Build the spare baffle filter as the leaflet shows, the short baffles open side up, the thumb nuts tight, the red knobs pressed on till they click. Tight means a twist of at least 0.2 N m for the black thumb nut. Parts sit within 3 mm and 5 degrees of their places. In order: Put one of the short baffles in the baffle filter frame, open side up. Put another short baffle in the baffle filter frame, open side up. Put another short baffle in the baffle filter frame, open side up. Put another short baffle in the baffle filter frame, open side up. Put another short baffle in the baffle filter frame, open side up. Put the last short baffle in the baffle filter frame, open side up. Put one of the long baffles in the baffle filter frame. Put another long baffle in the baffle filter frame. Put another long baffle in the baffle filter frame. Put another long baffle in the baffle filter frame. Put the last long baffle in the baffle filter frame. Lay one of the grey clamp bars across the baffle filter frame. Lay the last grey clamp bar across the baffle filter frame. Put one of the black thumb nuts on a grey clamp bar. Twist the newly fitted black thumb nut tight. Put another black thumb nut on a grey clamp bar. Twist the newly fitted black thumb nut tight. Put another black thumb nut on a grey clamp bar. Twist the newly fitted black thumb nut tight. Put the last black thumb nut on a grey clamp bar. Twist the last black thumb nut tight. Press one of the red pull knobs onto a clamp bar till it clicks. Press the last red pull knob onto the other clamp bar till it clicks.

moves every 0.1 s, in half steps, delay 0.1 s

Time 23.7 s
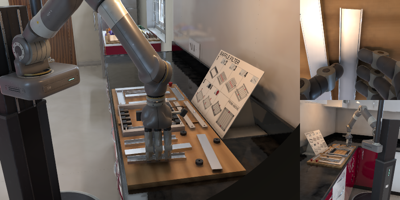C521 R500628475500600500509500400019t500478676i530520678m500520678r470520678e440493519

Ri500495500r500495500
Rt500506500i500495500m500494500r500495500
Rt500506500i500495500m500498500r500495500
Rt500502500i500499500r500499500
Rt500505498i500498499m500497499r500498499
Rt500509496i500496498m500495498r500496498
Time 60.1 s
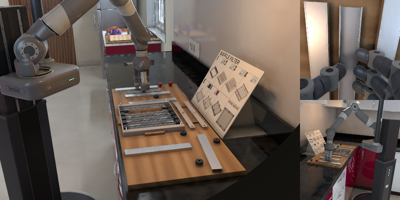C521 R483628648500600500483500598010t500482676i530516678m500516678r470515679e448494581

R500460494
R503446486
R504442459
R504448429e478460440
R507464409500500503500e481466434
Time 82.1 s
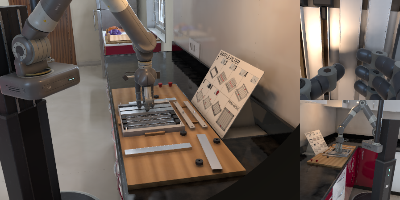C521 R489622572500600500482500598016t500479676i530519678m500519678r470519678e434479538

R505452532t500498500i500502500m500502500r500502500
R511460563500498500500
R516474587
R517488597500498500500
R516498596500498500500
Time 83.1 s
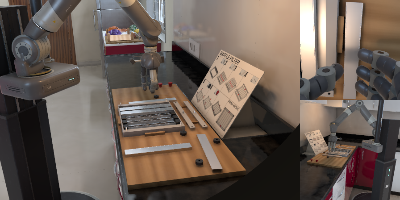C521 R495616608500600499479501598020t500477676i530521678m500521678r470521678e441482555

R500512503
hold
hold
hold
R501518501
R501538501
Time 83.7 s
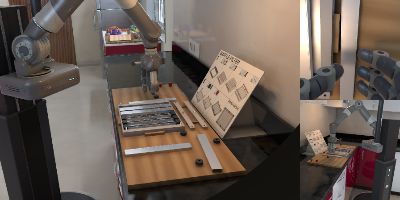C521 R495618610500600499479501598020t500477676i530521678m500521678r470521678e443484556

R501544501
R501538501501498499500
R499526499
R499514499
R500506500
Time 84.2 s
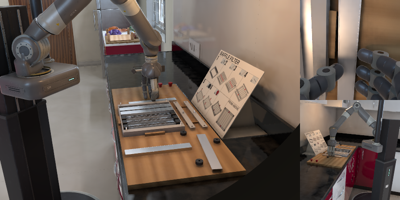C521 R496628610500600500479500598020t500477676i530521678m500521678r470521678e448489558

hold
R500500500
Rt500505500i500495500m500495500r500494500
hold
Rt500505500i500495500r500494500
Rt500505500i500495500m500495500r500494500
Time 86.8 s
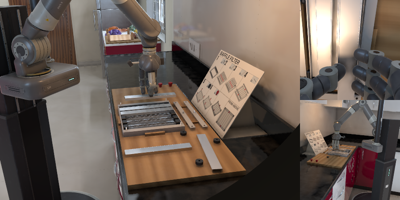C521 R493612582498600500481500598010t500481676i530514678m500514678r470514678e432477541

R493516407499502501500e485504455
R492524428
R494528452499500501500
R498526476
R500520492
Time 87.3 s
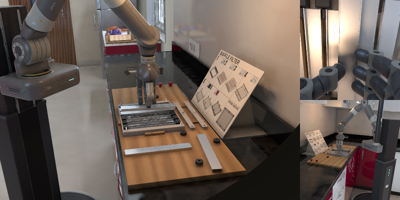C521 R491618562497600500482500598010t500481676i530514678m500514678r470514678e431479532

R500510500
hold
hold
hold
R500504500
R501510499
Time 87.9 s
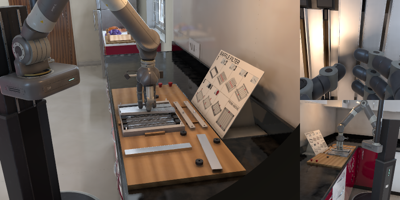C521 R491620562497600499482500598010t500481676i530514678m500514678r470514678e432480532

R501512499
R501508499
R500506500
R503506500500502497500
R503506500
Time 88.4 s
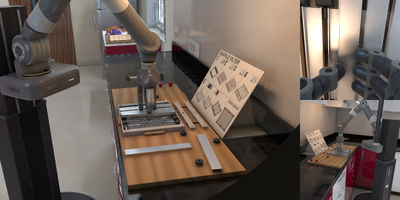C521 R492623562497600499482500598010t500481676i530514678m500514678r470514678e434481532

R500506500501500496500
R497506500
R497506500500500497500
R497506500
R500504500
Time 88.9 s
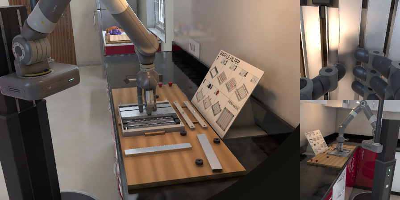C521 R491625562500600500482500598010t500481676i530514678m500515678r470514679e434481532

hold
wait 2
R499500499t500510496i500496498r500494498
Rt500506498i500499499m500499499r500498499
Rt500500499i500503500m500503500r500503499
Rt500498499i500504500m500504500r500504499
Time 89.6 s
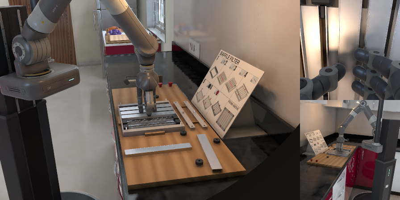C521 R491625562500600500482500598011t500481676i530515678m500515678r470515679e434481532

Ri500504500m500504500r500504499
Rt500498500r500503500
R500494500i500501500m500501500
R500484500
R504468496501502499500
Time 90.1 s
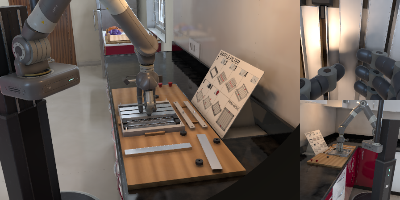C521 R491624562500600500482500598016t500479675i530519678m500519678r470519678e433480532

R510454487501508499500
R522452466500522500500t500498500i500502500m500502500r500502500
R541462440499538501500
R557476421501550501500
R564490411501556501500
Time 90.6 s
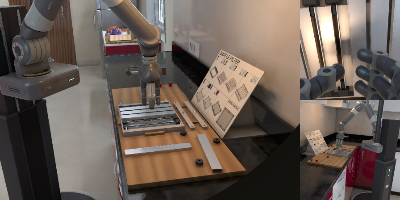C521 R498614552501600500504500600019t500478675i530520678m500520678r470520678e429478530

R565496407500558500500
R566500408499558499500
R566500408499558499500
R565500407500558500500
R565500407500558500500
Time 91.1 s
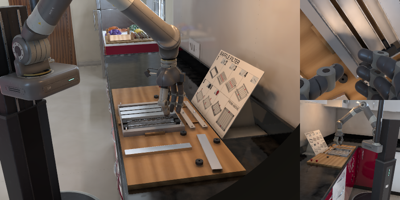C521 R517613527500600500557500582020t500477675i530521678m500521678r470521678e437488523

R565500407499558499500
R566500408499558499500
R566500408499556499500
R564504411499554499500
R558506417499552499500
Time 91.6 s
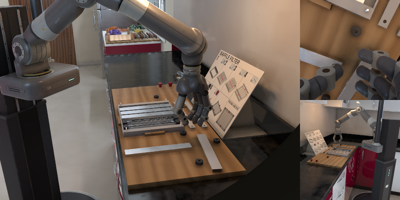C521 R535613501499600501592501540020t500477675i530521678m500521678r470521678e449505519

R550510428499544499500
R540514444499534499500
R526518464499522499500
R512518484499510499500
R504514496
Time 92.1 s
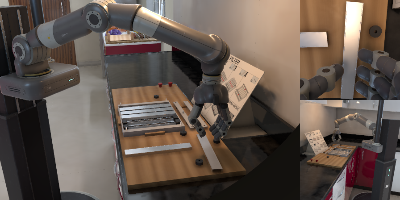C521 R546617486499600501600501508020t500477675i530521678m500521678r470521678e456521517

R500506500499500499500
R500500500
hold
hold
hold
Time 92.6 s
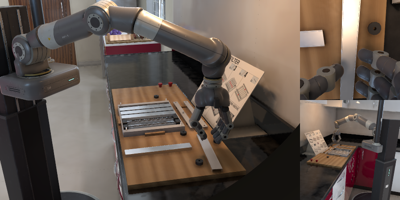C521 R546618486499600500600501507020t500477675i530521678m500521678r470521678e456521517

R499518501
R497536503
R500544503
R501538501
R499528501
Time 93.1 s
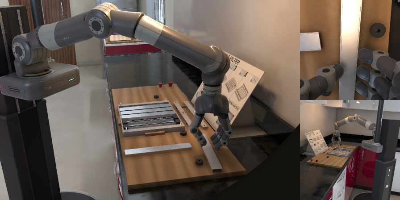C521 R546626486499600500600501507020t500477675i530521678m500521678r470521678e458525516

R499516499
hold
R500502500
Rt500503500i500496500m500496500r500497500
Rt500504500i500495500m500495500r500496500
hold
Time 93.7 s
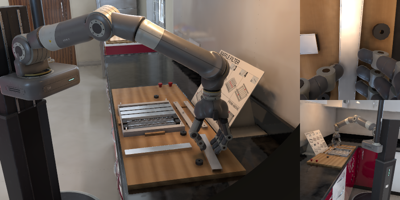C521 R546628486500600500600500507017t500478675i530519678m500519678r470520678e458526516

Rt500504500i500495500m500495500r500496500
Rt500504500i500495500m500495500r500496500
Rt500504500i500495500m500495500r500496500
Rt500499500i500500499m500500499r500496500
Rt500503499i500498499m500498499r500499500
Rt500506497i500496498m500496498r500498499
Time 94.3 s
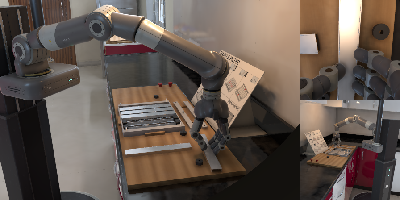C521 R546628486500600500600500507010t500481676i530515678m500515678r470515678e458526516

Rt500510496i500494498m500495498r500497498
Rt500511496m500494498r500496498
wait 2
R500492500
R499478501
R496458504500504500500
R490446510500510500500
R472442529501524499500
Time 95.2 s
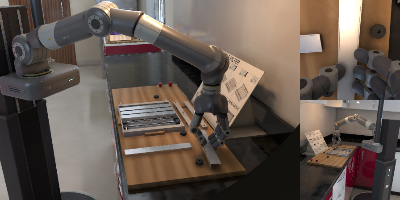C521 R545622487500600500600500505010t500481676i530515678m500515678r470515678e457523517

R450448552501540499500e458400515
R435462565501552501500
R430480572501558501500
R430492572503560500500
R428496575503562500500
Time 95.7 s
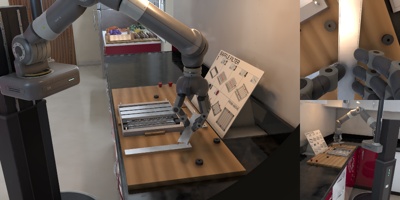C521 R530613503501600501592499462010t500481676i530515678m500515678r470515678e446498523

R426498573503562500500
R429500573503560500500
R431500575503560500500
R429502573503560500500
R430508572501558501500
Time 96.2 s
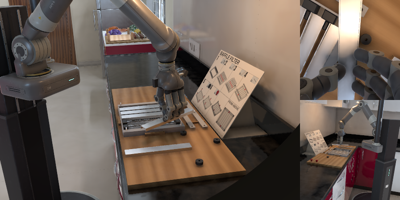C521 R508613525504600502551499414010t500481676i530515678m500515678r470515678e433478539

R435514568501554501500
R451522553503542500500
R465528536503530500500
R480526517501516501500
R494520506
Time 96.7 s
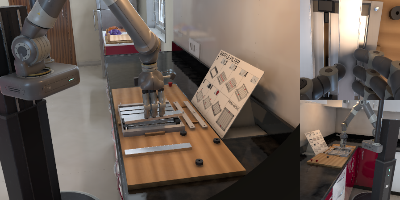C521 R496618537504600502518501402010t500481676i530515678m500515678r470515678e429474547

R499510501
hold
hold
R500504500
R500510503
R500512503
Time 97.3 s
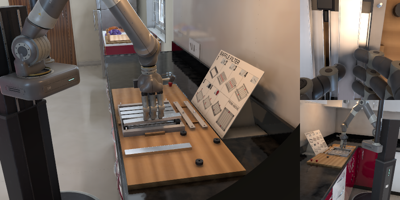C521 R496621538504600502518501402010t500481676i530515678m500515678r470515678e431475547

R499510501
R496506499499500501500
R494504497
R497506500500500503500
R500506500499500504500
